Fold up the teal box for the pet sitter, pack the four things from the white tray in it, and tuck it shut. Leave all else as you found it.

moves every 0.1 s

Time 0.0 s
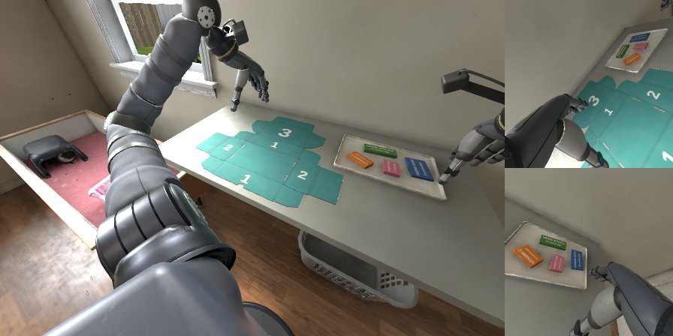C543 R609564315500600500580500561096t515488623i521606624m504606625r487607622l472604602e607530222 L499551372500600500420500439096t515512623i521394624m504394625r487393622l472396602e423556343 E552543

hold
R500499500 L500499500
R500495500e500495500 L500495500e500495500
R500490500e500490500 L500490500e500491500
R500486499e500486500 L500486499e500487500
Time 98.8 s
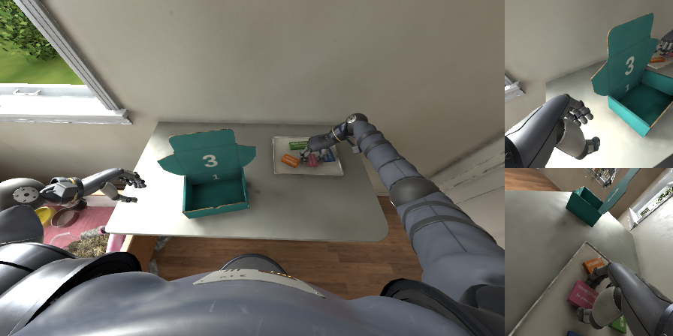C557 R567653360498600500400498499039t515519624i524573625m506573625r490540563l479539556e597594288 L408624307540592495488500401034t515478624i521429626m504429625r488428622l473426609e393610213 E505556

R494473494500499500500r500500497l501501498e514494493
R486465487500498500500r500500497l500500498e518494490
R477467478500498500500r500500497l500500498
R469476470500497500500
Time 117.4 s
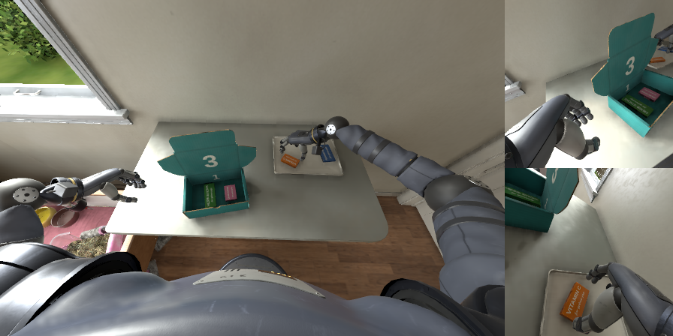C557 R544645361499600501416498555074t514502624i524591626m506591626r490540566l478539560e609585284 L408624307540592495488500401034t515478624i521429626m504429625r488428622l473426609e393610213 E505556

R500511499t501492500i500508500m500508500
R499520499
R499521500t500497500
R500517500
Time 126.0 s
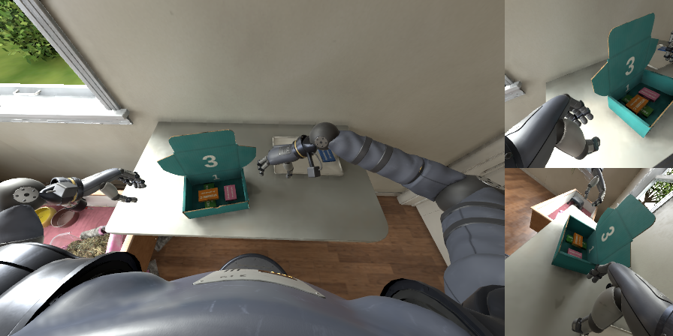C557 R521631328500600500402500520079t515500624i524594625m506594625r490540566l479539560e613583281 L408624307540592495488500401034t515478624i521429626m504429625r488428622l473426609e393610213 E505556

R527506518500531500500
R524505517501532500500
R523504516501532500500e507501489
R522503516500531500500
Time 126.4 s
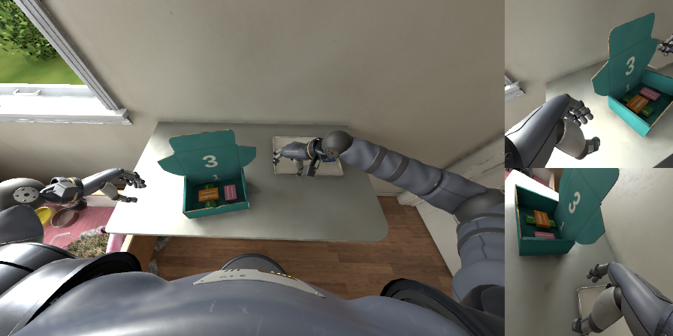C557 R534634336500600501426499567079t515500624i524594625m506594625r490540566l479539560e618583274 L408624307540592495488500401034t515478624i521429626m504429625r488428622l473426609e393610213 E505556

R521502515500531500500
R520502516500532500500
R519501516500532500500
R519500515501531499500
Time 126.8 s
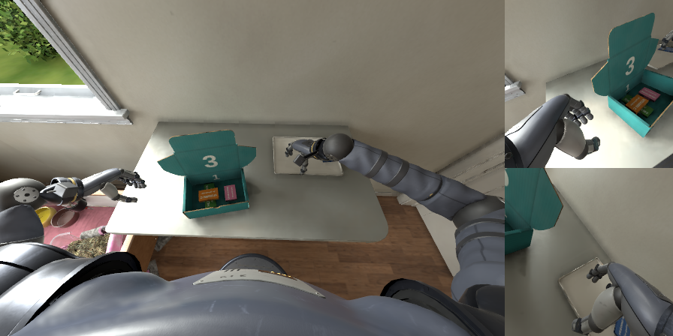C557 R544635343500600500465500594079t515500624i524594625m506594625r490540566l479539560e618587272 L408624307540592495488500401034t515478624i521429626m504429625r488428622l473426609e393610213 E505556

R519500515501531499500
R518500515500532500500
R518500515500532500500e487507511
R517500515500531500500e486505513
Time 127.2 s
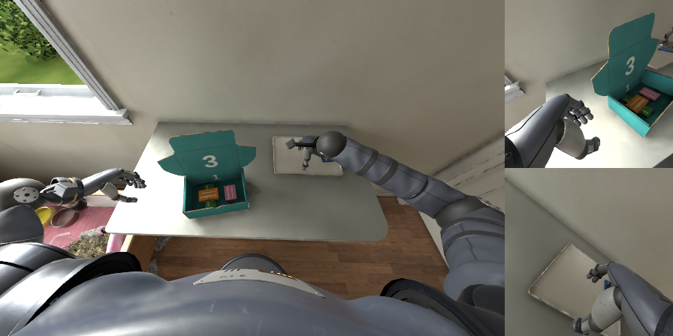C557 R552635350501600501513499599079t515500624i524594625m506594625r490540566l479539560e613591275 L408624307540592495488500401034t515478624i521429626m504429625r488428622l473426609e393610213 E505556

R518500516500531500500e483506514
R519500516500531499500e482507514
R520501516500531499500e480506515
R520502518500532500500e480504516
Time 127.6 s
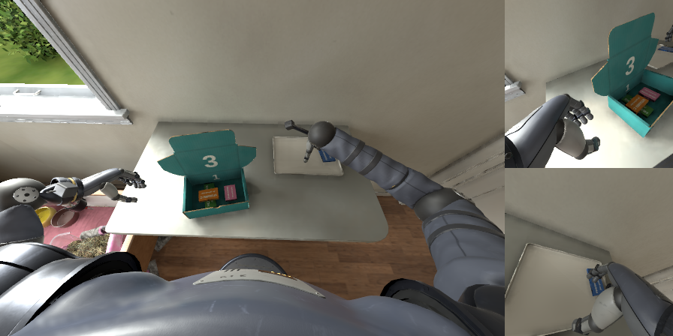C557 R561635357501600501557499582079t515500624i524594625m506594625r490540566l479539560e606593281 L408624307540592495488500401034t515478624i521429626m504429625r488428622l473426609e393610213 E505556

R522504519501532500500
R524505521501531499500
R527508522500530499500
R529511524500530500500
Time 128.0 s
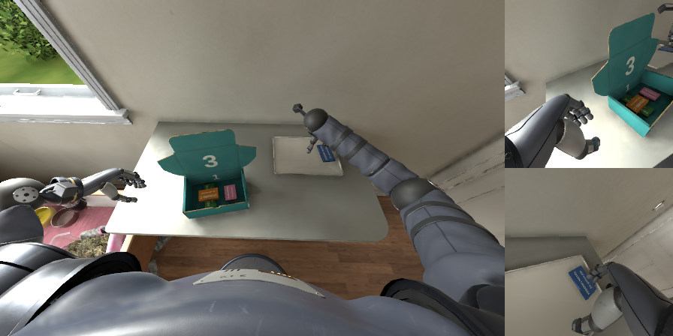C557 R571637366501600500589499546079t515500624i524594625m506594625r490540566l479539560e596594288 L408624307540592495488500401034t515478624i521429626m504429625r488428622l473426609e393610213 E505556

R530513525500526500500
R529515525500521499500
R525515521501516499500
R520513516501510500500
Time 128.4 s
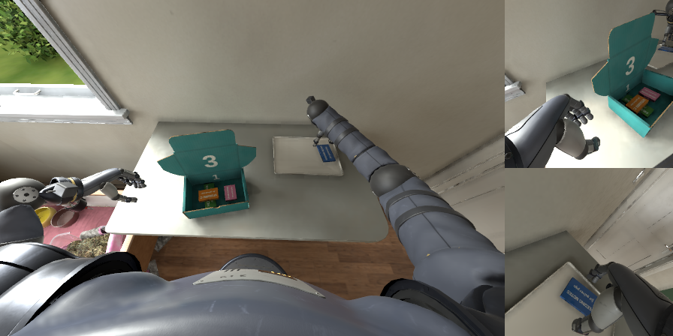C557 R584644376502600500599499513079t515500624i524594625m506594625r490540566l479539560e585592296 L408624307540592495488500401034t515478624i521429626m504429625r488428622l473426609e393610213 E505556

R512508509501504500500
hold
hold
hold
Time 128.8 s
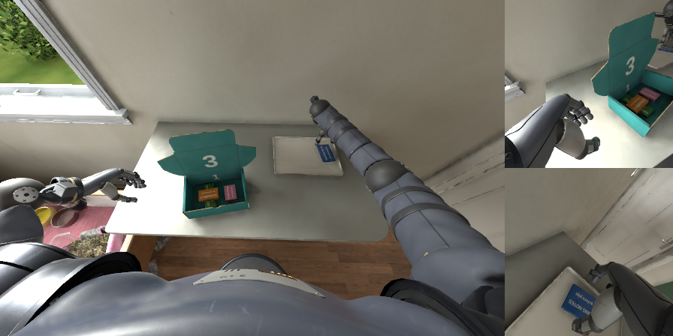C557 R587646378501600500600499510079t515500624i524594625m506594625r490540566l479539560e582591298 L408624307540592495488500401034t515478624i521429626m504429625r488428622l473426609e393610213 E505556

R500511498t500505500i500496500m500496500
R499522496i500495500m500495500
R499522497t500505500i500495500m500495500
R500516499t500504500i500498500m500498500
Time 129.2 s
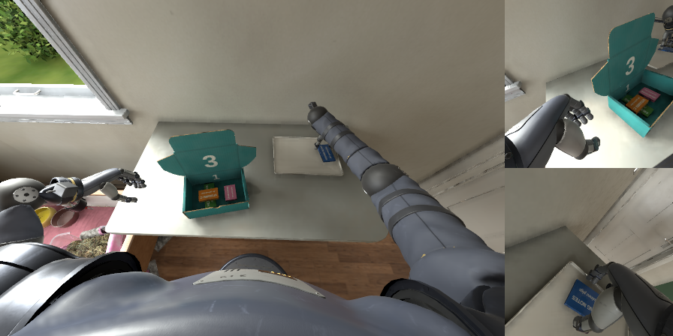C557 R587653377502600500599498510070t515504624i524589625m506589625r490540566l479539560e581593297 L408624307540592495488500401034t515478624i521429626m504429625r488428622l473426609e393610213 E505556

R500511500t500510500i500495500m500496499r500501498l500500498
R500508500t500501500i500499500m500499500r500501500l501500500
Rr500500501
R501504499t501497500r500500501l500500501
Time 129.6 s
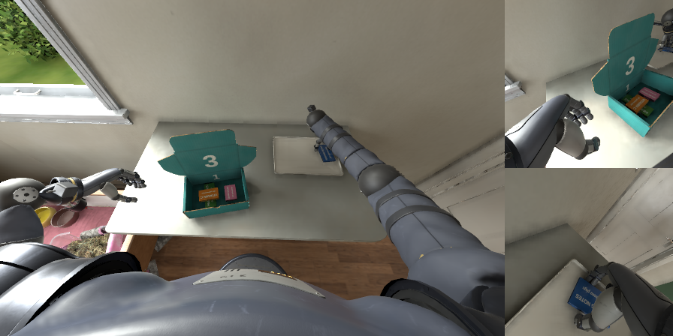C557 R587655378501600501599499510064t515508624i524587625m506588625r490541566l479539559e580594297 L408624307540592495488500401034t515478624i521429626m504429625r488428622l473426609e393610213 E505556

Rt500497500
hold
Rt500504500i500496500m500496500
Rt500505500i500495500m500495500
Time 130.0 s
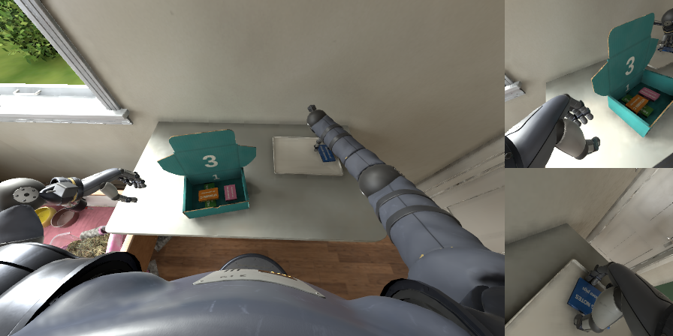C557 R587655378501600501599499510065t515507624i524587625m506588625r490541566l478539560e580594297 L408624307540592495488500401034t515478624i521429626m504429625r488428622l473426609e393610213 E505556

R501504499i500495500
Rt500506500i500495500m500495500
R503504499i500495500m500495500
Ri500495500m500495500
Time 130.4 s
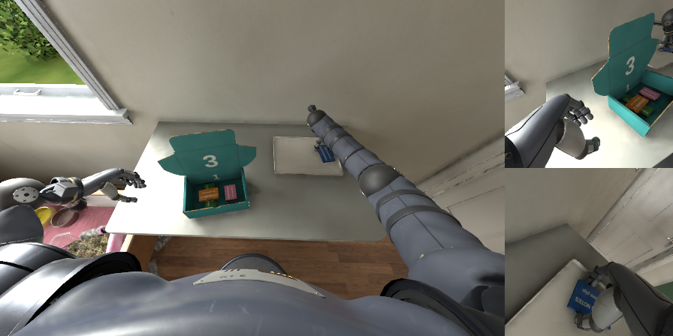C557 R587655378501600501599499510057t515509624i524580625m506581625r490541566l478539560e580594297 L408624307540591495488500401034t515478624i521429626m504429625r488428622l473426609e393610213 E505556

Rt500501500i500495500m500495500
Rt500502500i500499500m501500500
Rt501509500i500498500m500498500r500500499l501500499
Rt501517499i499495499m500496499r500500497l501500497
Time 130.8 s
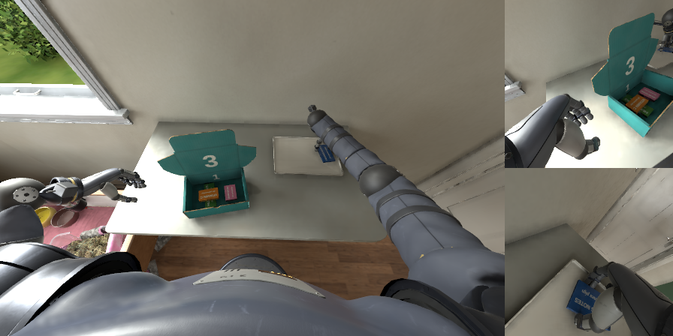C557 R587655378501600501599499510055t515508624i524578625m507579625r490541566l478539560e580594297 L408624307540592495488500401034t515478624i521429626m504429625r488428622l473426609e393610213 E505556

R501502499499499499500t501521498i499492499m499493498
R500492498499494499500r500500497e512498496
R497481496500488499500t501520498i499490499m500491498r500500497l501500498e525498491
R490474492500481500500t501519498l501500498
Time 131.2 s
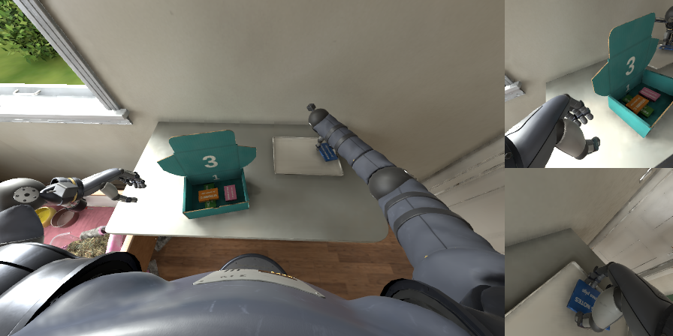C557 R586650376502600501597498523052t515511624i523578625m506579625r490540562l479539556e585593294 L408624307540592495488500401034t515478624i521429626m504429625r488428622l473426609e393610212 E505556

R484473486500474500500r500500497l500500498
R480477482500470500500r500500497l500500498
R477483481499468500500
R476488481499468500500r500501497l500501498
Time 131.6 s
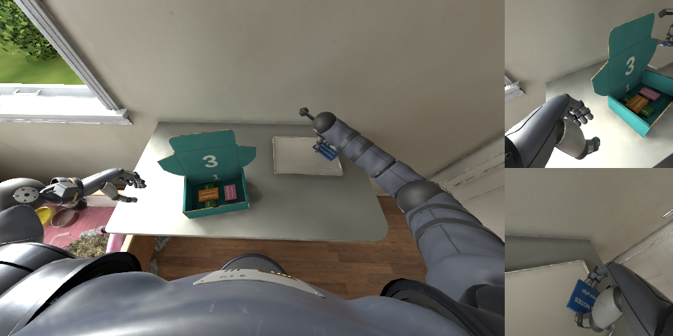C557 R577641369502600501577498564052t515511624i523578625m506579625r490540559l479540554e600594286 L408624307540591495488500401034t515478624i521429626m504429625r488428622l473426609e393610213 E505556

R475491481499468501500e526494482
R474493480499469501500
R474494480500469500500r500501499l500501499
R474495480500468500500
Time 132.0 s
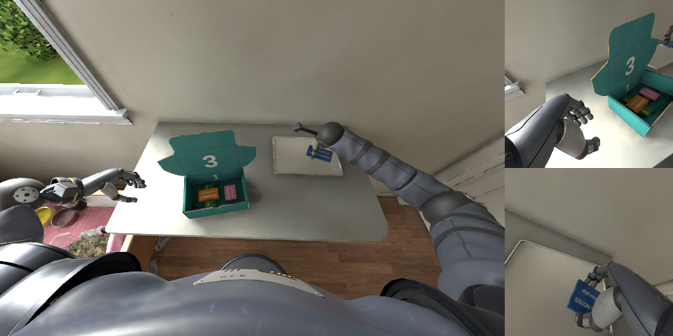C557 R565638360502600501538498592052t515511624i523578625m506579625r490541557l478541552e610592278 L408624307540592495488500401034t515478624i521429626m504429625r488428622l473426609e393610213 E505556

R475497479499468501500
R475497479499469501500r499501499l500501499
R474497480500469501500e513490492
R473497480500469500500
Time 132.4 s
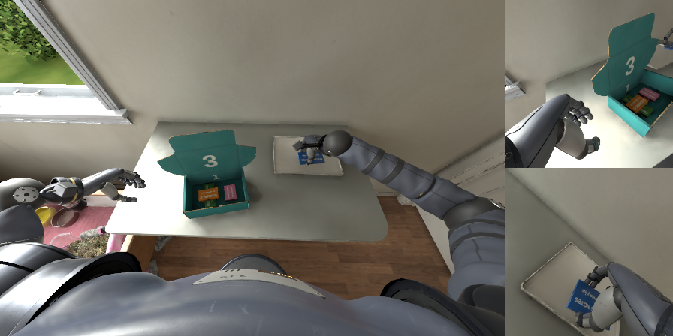C557 R555637352501600501497499600052t515511624i523578625m506579625r490542556l478542551e616589273 L408624307540592495488500401034t515478624i521429626m504429625r488428622l473426609e393610213 E505556

R474496480499469500500
R474496480499468501500
R474496480500468501500
R474497480500469500500
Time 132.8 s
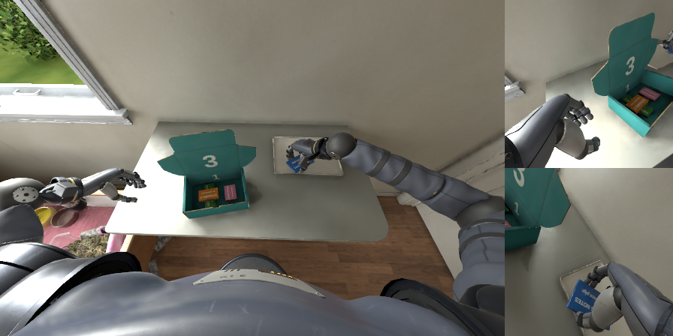C557 R542635342501600501446499584052t515511624i523578625m506579625r490542556l478542551e619585272 L408624307540592495488500401034t515478624i521429626m504429625r488428622l473426609e393610213 E505556

R474496480499469500500
R473495481499468500500
R473494481499468500500
R473494481499468500500
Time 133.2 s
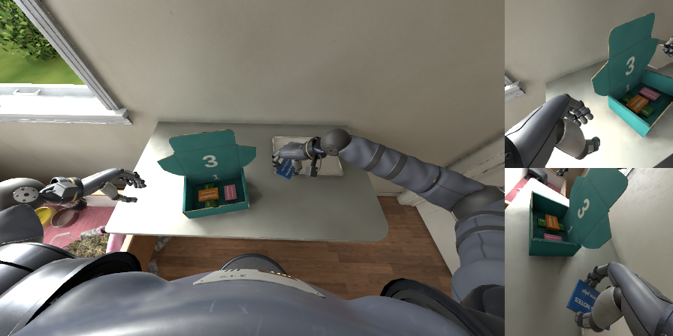C557 R531633334501600501416500554052t515511624i523578625m506579625r490542556l478542551e617583276 L408624307540592495488500401034t515478624i521429626m504429625r488428622l473426609e393610213 E505556

R473493482500468500500
R470493482500469500500e483496521
R465492481499470500500
R459493482499473500500
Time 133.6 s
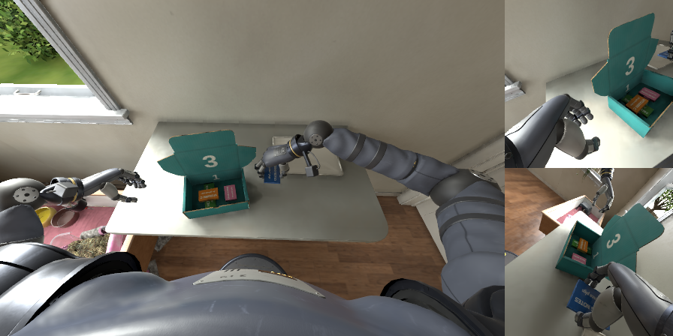C557 R515630325500600500400500504052t515511624i523578625m506579625r490542556l478542551e609582286 L408624307540592495488500401034t515478624i521429626m504429625r488428622l473426609e393610213 E505556

R454493482500477501500
R450495484500484500500
R449497487500491500500
R449501490500496500500
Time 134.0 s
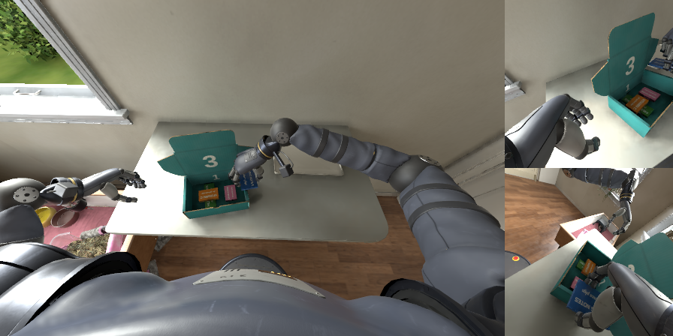C557 R496628319500600500401500484052t515511624i523578625m506579625r490542556l478542551e592584297 L408624307540592495488500401034t515478624i521429626m504429625r488428622l473426609e393610213 E505556

R451505492500498500500
R461510496500498501500e467504511
R474512499e477504506
R488508500
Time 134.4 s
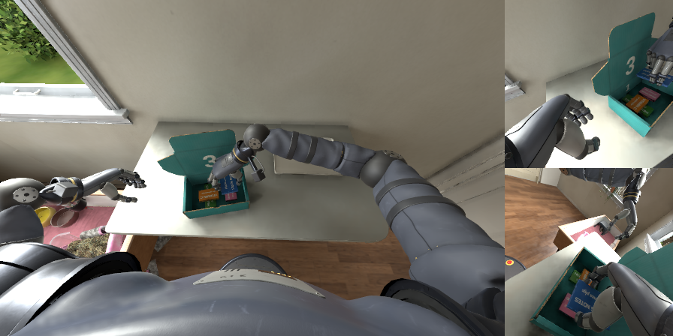C557 R478633317500600499402500481052t515511624i523578625m506579625r490542556l478542551e578586302 L408624307540591495488500401034t515478624i521429626m504429625r488428622l473426609e393610213 E505556

hold
R501500500
hold
R500502500
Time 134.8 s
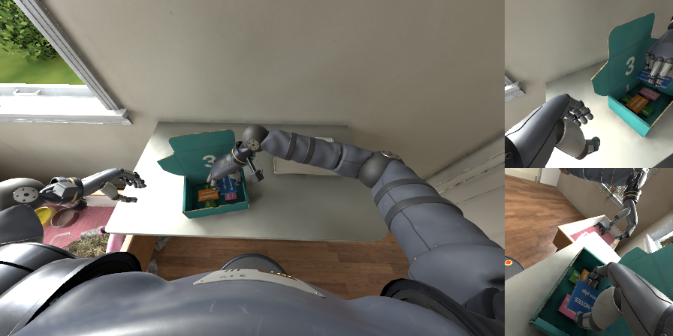C557 R478633317500600500402500481052t515511624i523578625m506579625r490542556l478542551e577587302 L408624307540592495488500401034t515478624i521429626m504429625r488428622l473426609e393610213 E505556

R500516500
R501530500t500519498i500491499m499492499r500501500
R501535499
R500533499
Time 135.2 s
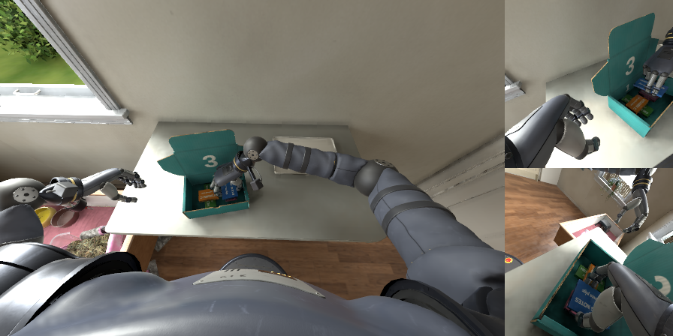C557 R478644317500600499402500481052t514511624i524578625m506579625r490543556l478542551e576592299 L408624307540592495488500401034t515478624i521429626m504429625r488428622l473426609e393610213 E505556

R500525500501501500500
R500517500
R500509499500500500500
hold
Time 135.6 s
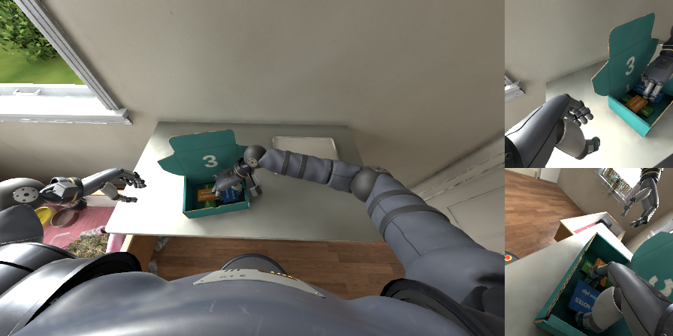C557 R478652317500600500402500481052t514511624i524578625m506579625r490543556l478542551e575596297 L408624307540592495488500401034t515478624i521429626m504429625r488428622l473426609e393610213 E505556

hold
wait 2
Rt501513499i499493499m500494499
Rt500504500i500498500m500498500
R500499500t500499500i500501500m500501500
